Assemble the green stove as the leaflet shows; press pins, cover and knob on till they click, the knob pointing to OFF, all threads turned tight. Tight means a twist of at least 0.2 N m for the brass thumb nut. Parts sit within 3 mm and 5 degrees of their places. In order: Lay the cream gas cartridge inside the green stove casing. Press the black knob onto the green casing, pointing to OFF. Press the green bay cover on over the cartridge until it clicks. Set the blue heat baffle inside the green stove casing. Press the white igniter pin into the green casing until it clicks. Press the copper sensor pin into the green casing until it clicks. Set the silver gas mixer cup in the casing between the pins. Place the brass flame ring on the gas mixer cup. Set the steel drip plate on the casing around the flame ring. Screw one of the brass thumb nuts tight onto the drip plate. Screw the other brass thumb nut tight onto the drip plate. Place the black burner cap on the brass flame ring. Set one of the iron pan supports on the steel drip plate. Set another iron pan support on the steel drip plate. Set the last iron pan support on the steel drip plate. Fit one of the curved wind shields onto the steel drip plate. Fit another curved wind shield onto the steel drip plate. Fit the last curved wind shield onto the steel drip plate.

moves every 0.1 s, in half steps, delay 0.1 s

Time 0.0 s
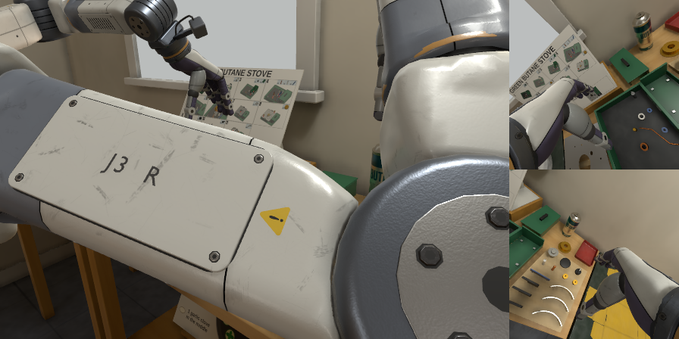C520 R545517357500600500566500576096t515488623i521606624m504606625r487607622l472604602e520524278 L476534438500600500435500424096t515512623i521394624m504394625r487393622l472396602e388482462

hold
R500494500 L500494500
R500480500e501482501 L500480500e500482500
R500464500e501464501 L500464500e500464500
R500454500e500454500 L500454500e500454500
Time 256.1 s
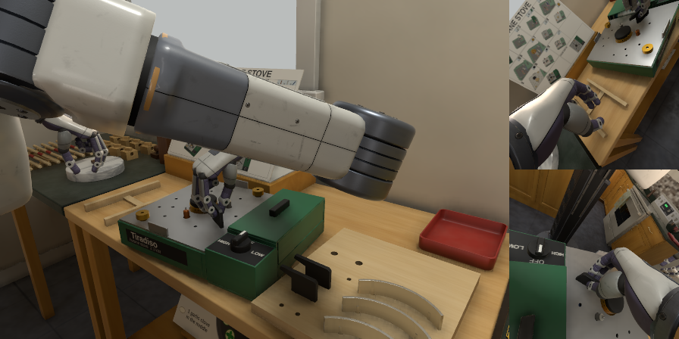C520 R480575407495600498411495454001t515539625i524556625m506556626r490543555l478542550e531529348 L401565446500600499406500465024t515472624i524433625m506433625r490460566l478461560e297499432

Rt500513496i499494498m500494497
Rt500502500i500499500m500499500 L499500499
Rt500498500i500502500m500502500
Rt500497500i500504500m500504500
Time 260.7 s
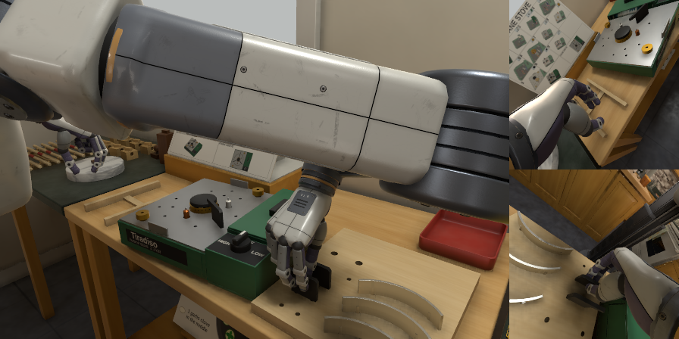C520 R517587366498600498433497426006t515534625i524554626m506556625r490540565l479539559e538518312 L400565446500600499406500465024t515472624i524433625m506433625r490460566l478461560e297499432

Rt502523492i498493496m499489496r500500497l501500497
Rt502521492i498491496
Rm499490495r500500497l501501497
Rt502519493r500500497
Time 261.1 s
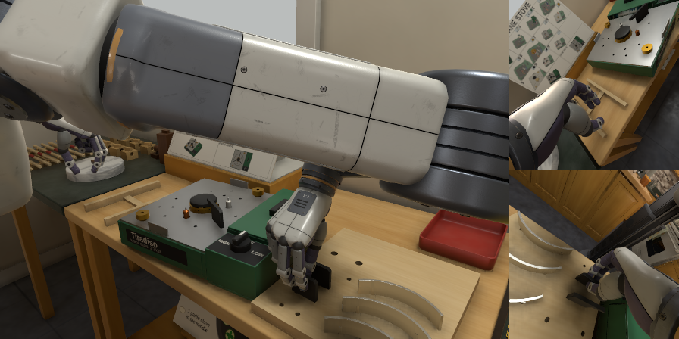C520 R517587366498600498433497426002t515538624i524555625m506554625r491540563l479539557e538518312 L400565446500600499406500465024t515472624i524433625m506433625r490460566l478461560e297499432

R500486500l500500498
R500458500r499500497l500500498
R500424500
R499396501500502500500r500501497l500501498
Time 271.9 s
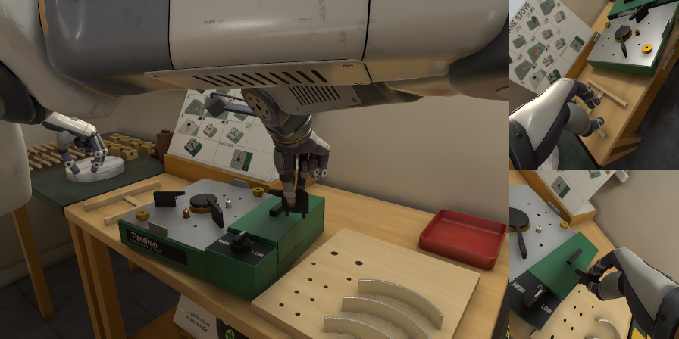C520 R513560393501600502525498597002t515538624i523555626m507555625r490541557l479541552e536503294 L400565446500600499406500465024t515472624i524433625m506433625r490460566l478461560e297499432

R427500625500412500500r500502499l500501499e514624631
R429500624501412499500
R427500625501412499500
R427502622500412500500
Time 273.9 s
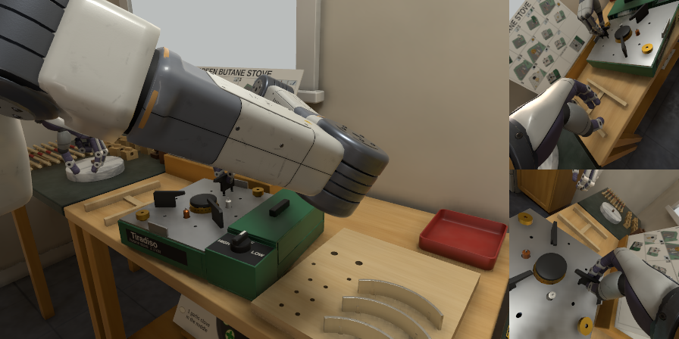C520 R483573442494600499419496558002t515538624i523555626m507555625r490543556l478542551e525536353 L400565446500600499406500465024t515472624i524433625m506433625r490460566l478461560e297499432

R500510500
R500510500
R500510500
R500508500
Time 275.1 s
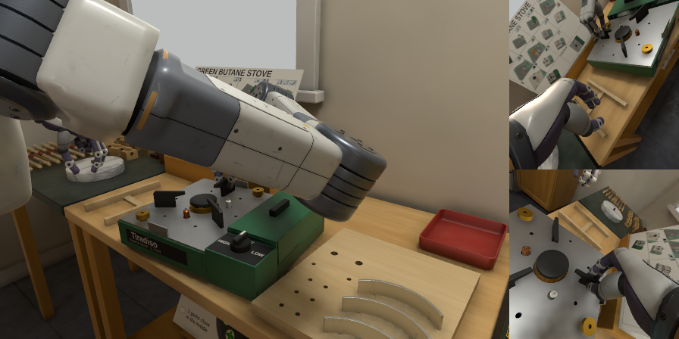C520 R483576442494600499419496558003t515537625i523556626m507556625r490543556l478542551e525537352 L400565446500600499406500465024t515472624i524433625m506433625r490460566l478461560e297499432

Rt500493499i500508499m500507499r500499501l500499501
R500500500t500493499i500508499m500507500r500499502
Rt500496500i500505500m500504500r500498506l501498505
Rm499501501r500499504l501499503
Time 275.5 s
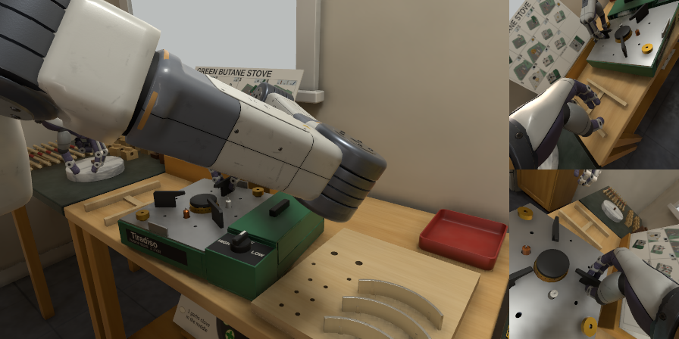C520 R483576442494600499419496558017t515531624i523563625m507563625r490542557l478541552e525537352 L400565446500600499406500465024t515472624i524433625m506433625r490460566l478461560e297499432

R500490500r500499507l500500504
R500470500i500499500r500499505l500499504
R506452489500496500500
R519446463500486500500r500500502l501499503
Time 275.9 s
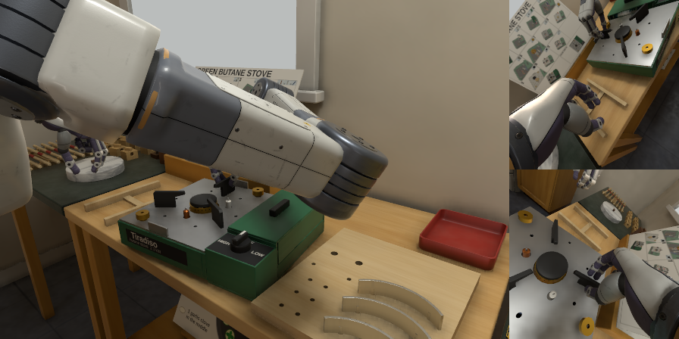C520 R483573442494600499419496558018t515530624i523564626m506563625r490540565l478539557e525536352 L400565446500600499406500465024t515472624i524433625m506433625r490460566l478461560e297499432

R538454433501474499500
R553474401501460499500
R561492381500450500500
R567500372500446500500e530474415
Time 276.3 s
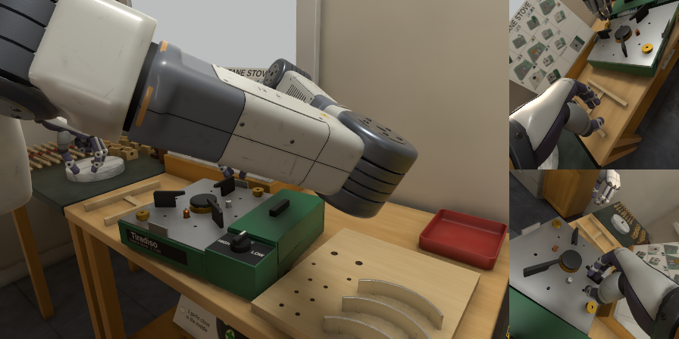C520 R491565428495600499409496541018t515530624i523563626m506563625r490540566l479539559e530532345 L400565446500600499406500465024t515472624i524433625m506433625r490460566l478461560e297499432

R568502371499446499500e528468415
R568502371499446499500e523464416
R567502372499448499500
R567502372500446500500
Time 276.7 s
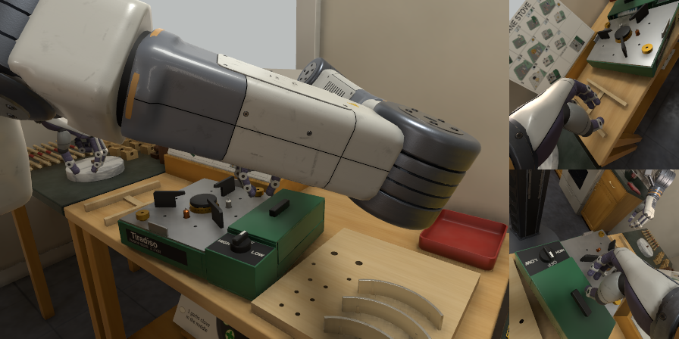C520 R504565403497600498400497506018t515530624i523563626m506563625r490540566l479539559e536526328 L400565446500600499406500465024t515472624i524433625m506433625r490460566l478461560e297499432

R565502371500446500500
R567502369500446500500
R568500371500446497500
R567500372501446499500
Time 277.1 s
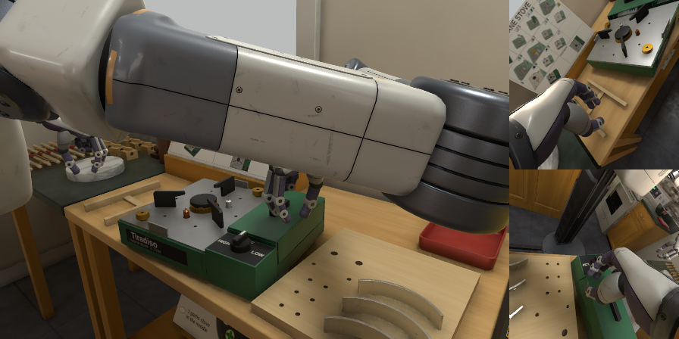C520 R517565378498600499404497471018t515530624i523563626m506563625r490540566l479539559e538518312 L400565446500600499406500465024t515472624i524433625m506433625r490460566l478461560e297499432

R568500371500446500500
R568502368500446500500
R564512378499450499500
R554534396499458499500
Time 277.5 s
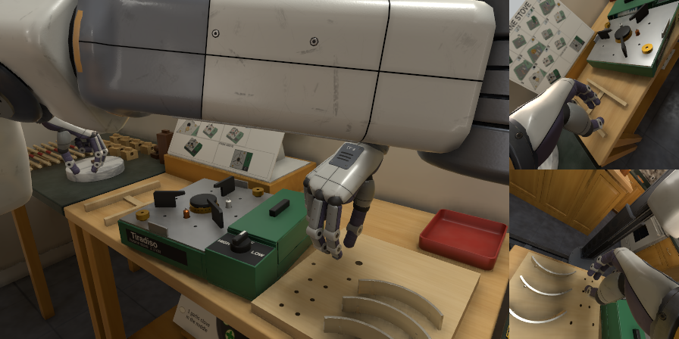C520 R531565353499600499421499439018t515530624i523563626m506563625r490540566l479539559e537505296 L400565446500600499406500465024t515472624i524433625m506433625r490460566l478461560e297499432

R539558423500468500500
R524570459500482500500
R508562486
R501536499
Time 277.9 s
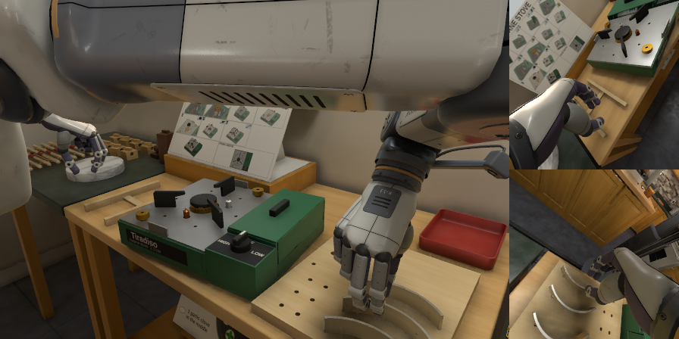C520 R538576340499600499433499425018t515530624i523563626m506563625r490540566l479539559e535498290 L400565446500600499406500465024t515472624i524433625m506433625r490460566l478461560e297499432

hold
hold
hold
R500500500
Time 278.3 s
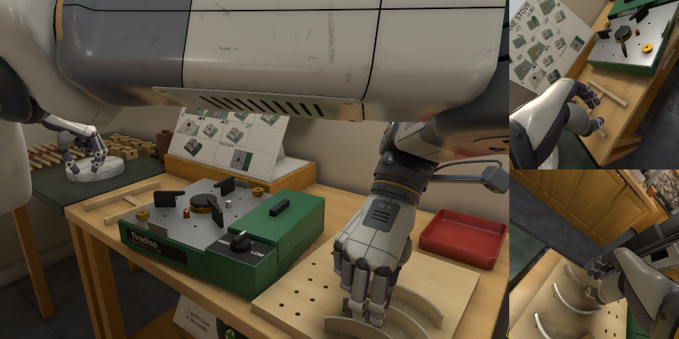C520 R538579340499600499433499425018t515530624i523563626m506563625r490540566l479539559e535500291 L400565446500600499406500465024t515472624i524433625m506433625r490460566l478461560e297499432

R500510500t500502500i500499500m500499500
R500530503t500507499i500496499m500496499r500500499l500500499
R499548504t500501500i500499500m500499500r500499500l500500501
R500552503l500500501
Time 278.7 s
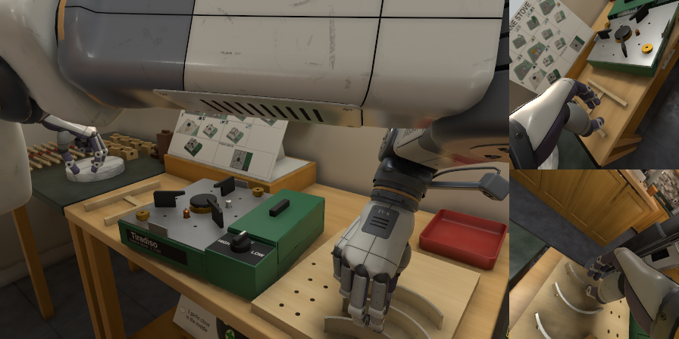C520 R538583341499600499433498425012t515534624i523561625m506561625r490540566l479539559e536501291 L400565446500600499406500465024t515472624i524433625m506433625r490460566l478461560e297499432

R501542501499502499500l500500501
R500522500
Rr500501500
hold
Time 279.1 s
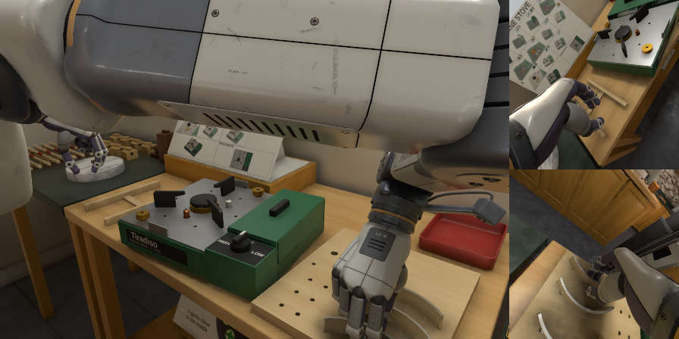C520 R538590341499600498433498426015t515532624i523562625m506562625r490540566l479539560e536506294 L400565446500600499406500465024t515472624i524433625m506433625r490460566l478461560e297499432

hold
Rt500505500i500495500m500495500
hold
Ri500494500m500495500
Rt500504500i500494500m500495500
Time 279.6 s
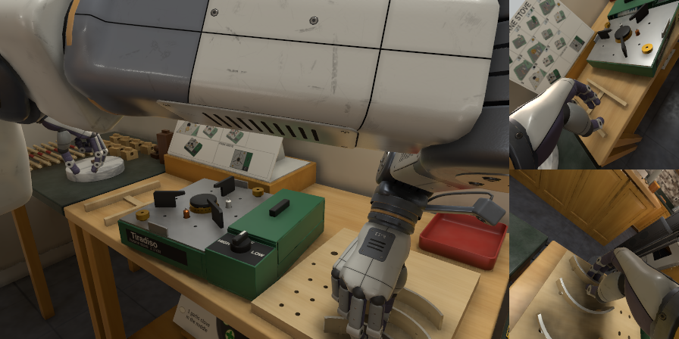C520 R538590341499600498433498426009t515535624i523559626m506558625r490540566l479539560e536506294 L400565446500600499406500465024t515472624i524433625m506433625r490460566l478461560e297499432

Rt500504500i500494500m500495500
Rt500504500i500494500m500495500
Rt500504498i499497498m500498498l500500499
Rt501511496i499495497m500496497r500500497l501500498
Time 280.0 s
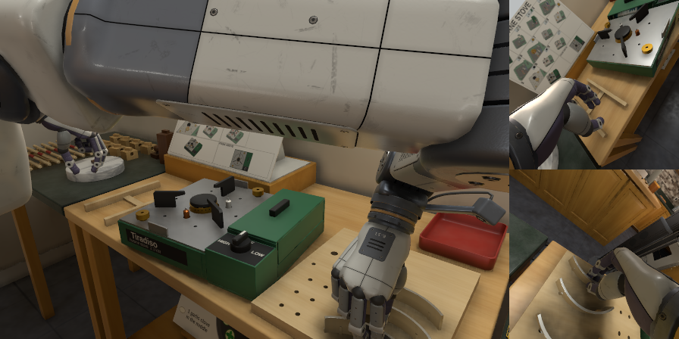C520 R538589341499600498433498426002t515537625i524554626m506554626r490540566l479539560e536506294 L400565446500600499406500465024t515472624i524433625m506433625r490460566l478461560e297499432

Rt502517493i498493496m499494496l501500497
Rt502516494r500500497
Ri498492497m499493497r500500497l501500497
Rr500500497
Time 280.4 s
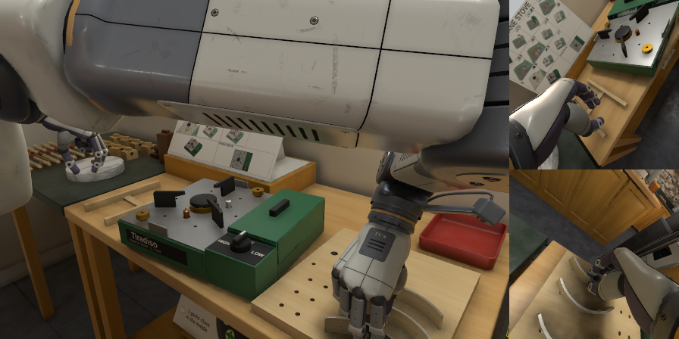C520 R538590341499600498433498426000t515539624i524554625m506554625r490540563l479539557e536506294 L400565446500600499406500465024t515472624i524433625m506433625r490460566l478461560e297499432

R500490500l501500498
R500462500r500500497l500500498
R499428501
R499398504r499500497l500500498
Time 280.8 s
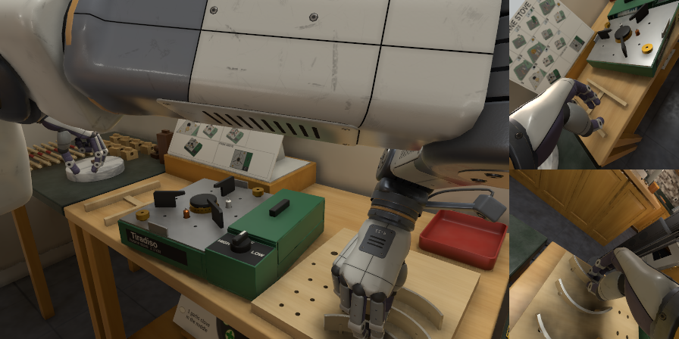C520 R538587341499600498433498426000t515539624i524554625m506554625r491540560l480539555e536504293 L401565446500600499406500465024t515472624i524433625m506433625r490460566l478461560e297499432

R490390518500506500500
R474404550501516501500
R455432585500526503500r500501499l500501499
R443466612499534501500
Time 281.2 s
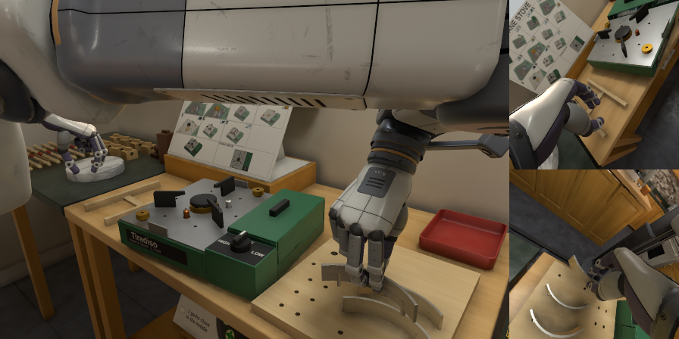C520 R536567345500600499430499429000t515539624i524554625m506554625r490540558l479539553e535498291 L400565446500600499406500465024t515472624i524433625m506433625r490460566l478461560e297499432

R437490624499538501500e516578580
R435500626500540500500r500501499l500501499
R432500626500540500500
R433500625500540500500
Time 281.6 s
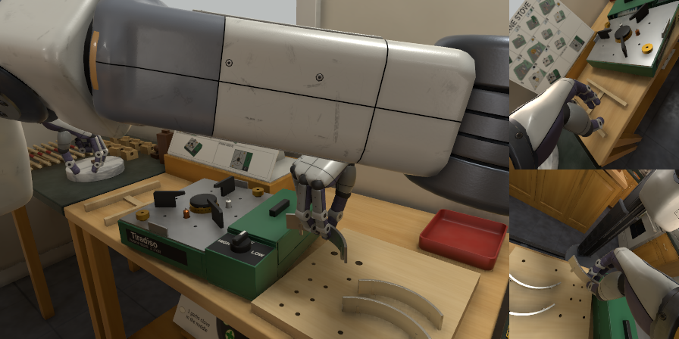C520 R524563368499600499415498448000t515539624i524554625m506554625r490541557l479540552e538513305 L401565446500600499406500465024t515472624i524433625m506433625r490460566l478461560e297499432

R433500628501540501500m500493496r500502499l500501499
R433500628503540500500
R432500626501540499500
R433500625501540499500
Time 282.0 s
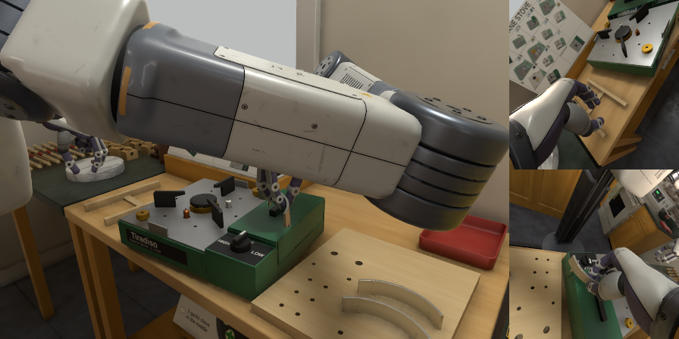C520 R510563392498600499404498472000t515539624i524554625m506554625r490543556l478541551e537524324 L400565446500600499406500465024t515472624i524433625m506433625r490460566l478461560e297499432

R435506624501540501500e477524589
R439518619501538501500
R450534599503532500500
R468554561501520499500
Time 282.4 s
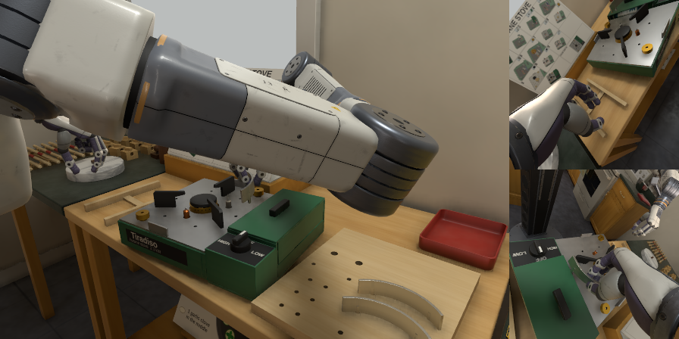C520 R497564416498600499400498499000t515539624i524554625m507554625r490543556l478542551e532530342 L400565446500600499406500465024t515472624i524433625m506433625r490460566l478461560e297499432

R487556524
R499538504
hold
hold
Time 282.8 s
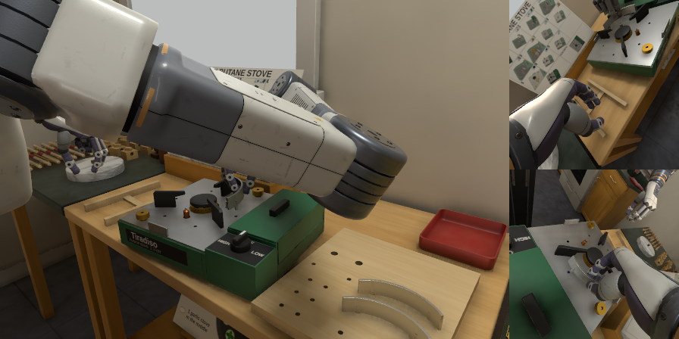C520 R492573424498600499400498507000t515539624i524554625m507554625r490543556l478542551e528534347 L400565446500600499406500465024t515472624i524433625m506433625r490460566l478461560e297499432

hold
hold
R501502499501502504500
R501506499501504507500
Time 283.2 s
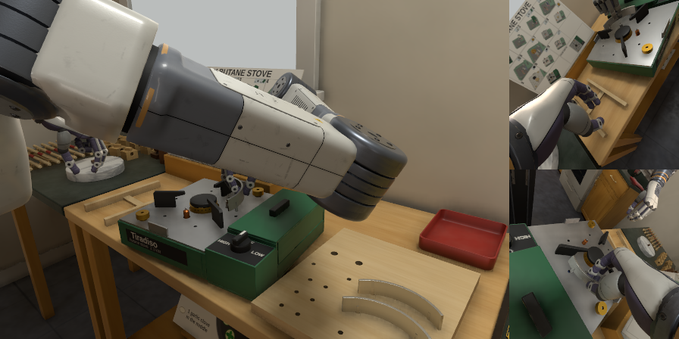C520 R492573424498600500400498507000t515539624i524554625m507554625r490543556l478542551e528534347 L400565446500600499406500465024t515472624i524433625m506433625r490460566l478461560e297499432

R503506497500504508500
R503506497500504508500
R501508499
R501510499500500503500
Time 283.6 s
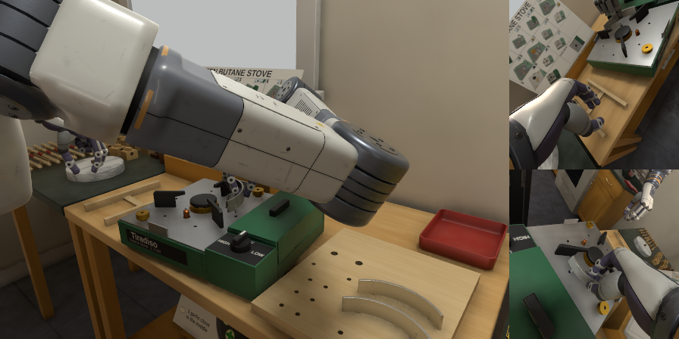C520 R493574424493600500401493510000t515539624i524554625m507554625r490543556l478542551e528536345 L400565446500600499406500465024t515472624i524433625m506433625r490460566l478461560e297499432

R500510500
R500510500
R500512500
R500512500
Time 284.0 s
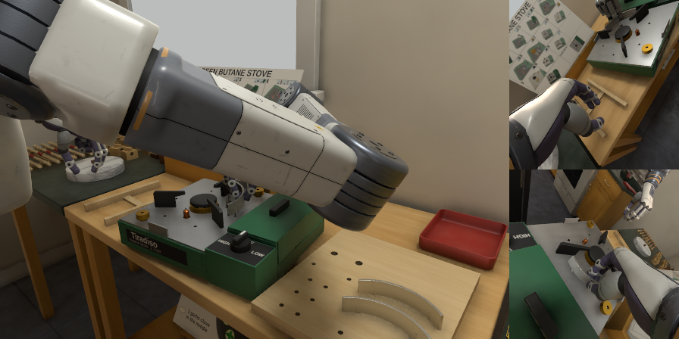C520 R493576424492600500401492510000t515539624i524554625m507554625r490543556l478542551e528536345 L400565446500600499406500465024t515472624i524433625m506433625r490460566l478461560e297499432

R500512500
R500510500
R500506500
R500504500
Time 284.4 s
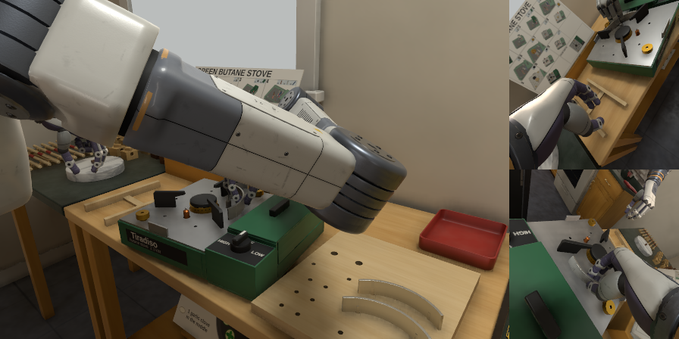C520 R493578424492600500401492510000t515539624i524554625m507554625r490543556l478542551e527537345 L400565446500600499406500465024t515472624i524433625m506433625r490460566l478461560e297499432

hold
hold
R500500500
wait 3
Rt501510497i498494498m499495498
Rt500503499i500498499m500499499
Rt500499500i500501500m500501500
Rt500497500i500504500m500503500
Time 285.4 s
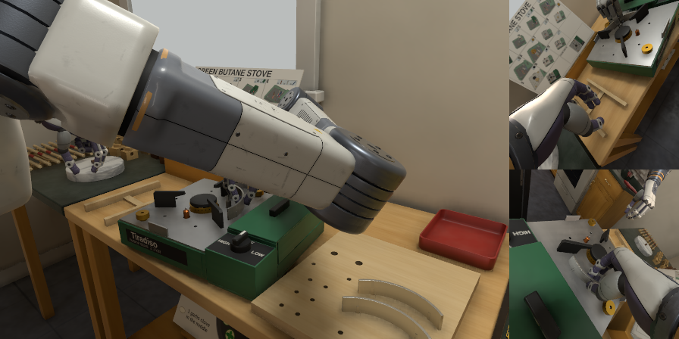C520 R493578424492600500401492510001t515538624i524554626m506554625r490543556l478542551e527537345 L400565446500600499406500465024t515472624i524433625m506433625r490460566l478461560e297499432

Rt500495500i500505500m500505500
Rt500496500
Rt500498500i500504500m500504500r500499502l500499501
Rr500497503l501498505
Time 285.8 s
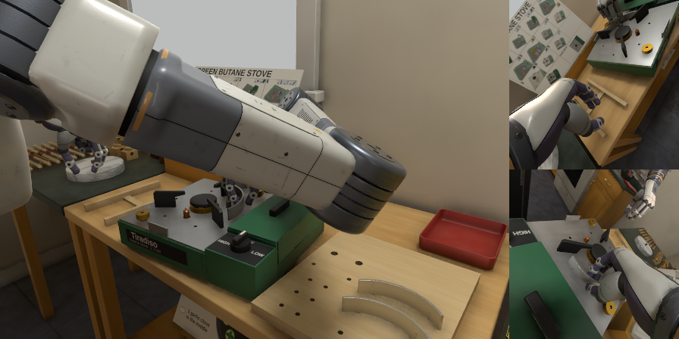C520 R493578424492600500401492510011t515533624i524559625m507560625r490543556l478542551e527537345 L400565446500600499406500465024t515472624i524433625m506433625r490460566l478461560e297499432

R500496500r500499505l500499504
R500478500t500499500r500499503l501498504
R503456497r499501505l501499504
R510436484500496500500r500499505l501499504
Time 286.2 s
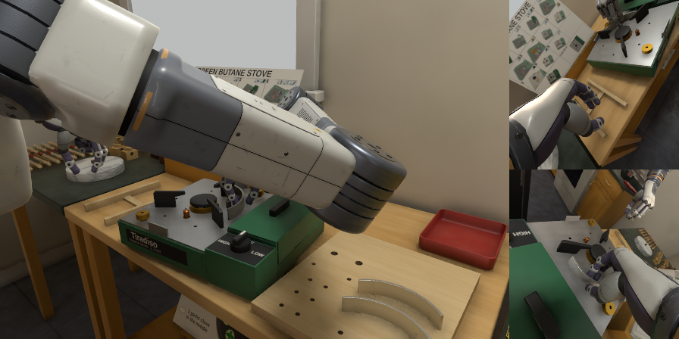C520 R493576424492600500401492510013t515533624i524561625m506561625r490541560l478539555e528536345 L400565446500600499406500465024t515472624i524433625m506433625r490460566l478461560e297499432

R524432464500488500500r500499505l500501503
R548454435500476500500l500500502
R566482408500466497500l500500501
R577500393500460497500
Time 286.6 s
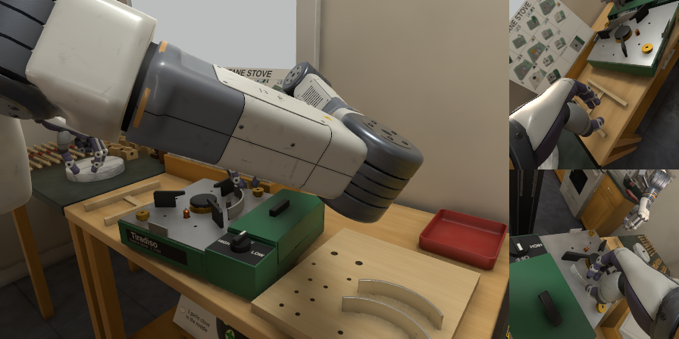C520 R497566417492600500400492502013t515533624i524561625m506561625r490540566l479539559e531532342 L400565446500600499406500465024t515472624i524433625m506433625r490460566l478461560e297499432

R580502388500458497500
R580502388499460499500
R578500389500460497500e521452425
R578500389500458497500e519442426
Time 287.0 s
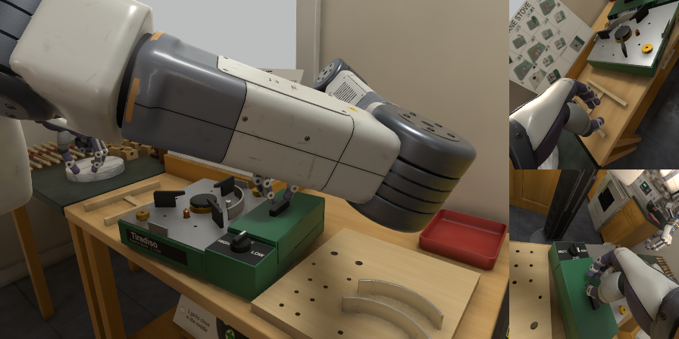C520 R513565396494600499403494476013t515533624i524561625m506561625r490540566l479539559e536527327 L400565446500600499406500465024t515472624i524433625m506433625r490460566l478461560e297499432

R578500389500458497500e514442426
R578502389500460497500
R578502389500460497500
R578502389500460497500
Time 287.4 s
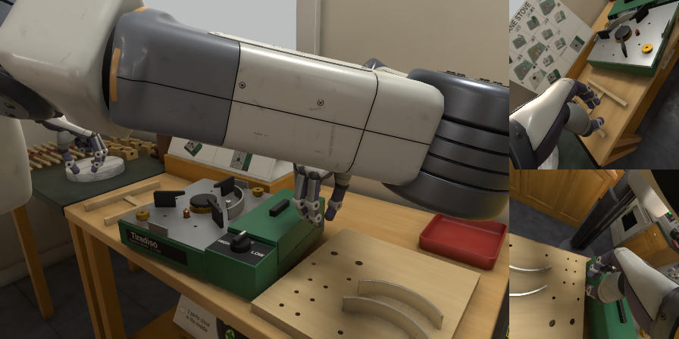C520 R531566372497600499415497447013t515533624i524561625m506561625r490540566l479539559e539514309 L400565446500600499406500465024t515472624i524433625m506433625r490460566l478461560e297499432

R574506396500462497500
R563530410500468497500
R548556435500476500500
R527570464500486500500 L500500500
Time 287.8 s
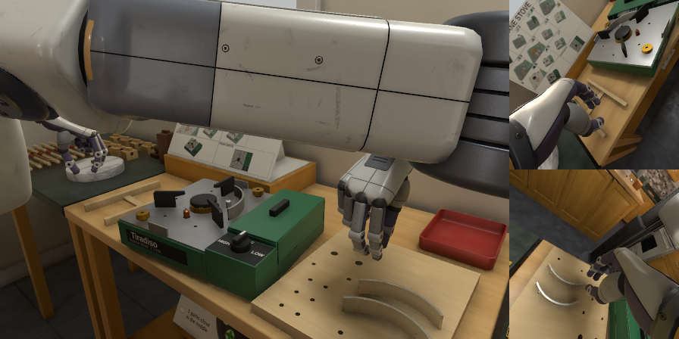C520 R543567355498600499429498430013t515533624i524561625m506561625r490540566l479539559e538508300 L400565446500600499406500465024t515472624i524433625m506433625r490460566l478461560e297499432

R510564487
R500540500
R499514501
hold
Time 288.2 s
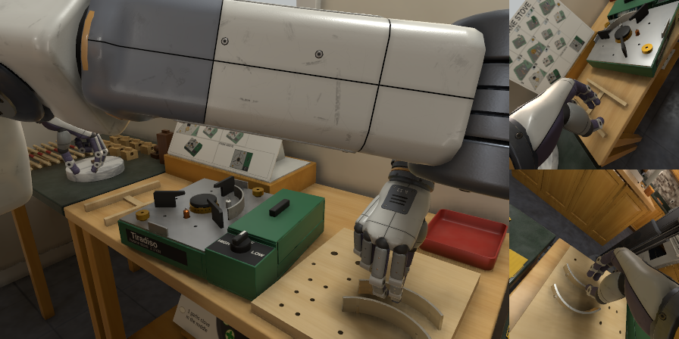C520 R547579350498600499433498426013t515533624i524561625m506561625r490540566l479539559e537509299 L400565446500600499406500465024t515472624i524433625m506433625r490460566l478461560e297499432

hold
R500504500t500499500i500501500m500501500
R500522503
R499544504499498499500
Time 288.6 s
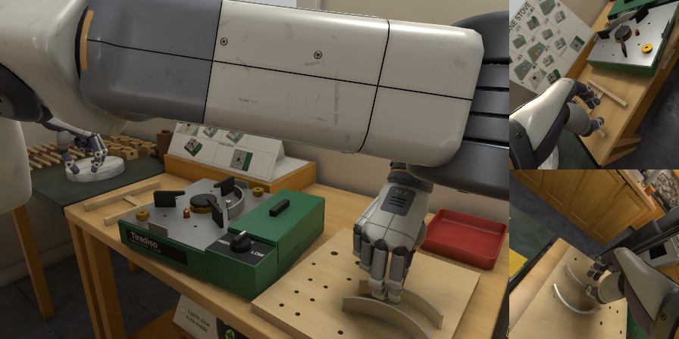C520 R546579350498600499433498426014t515532624i524561625m506561625r490540566l479539559e537509299 L400565446500600499406500465024t515472624i524433625m506433625r490460566l478461560e297499432

R499552504
R499546501
R500528500
R500512500
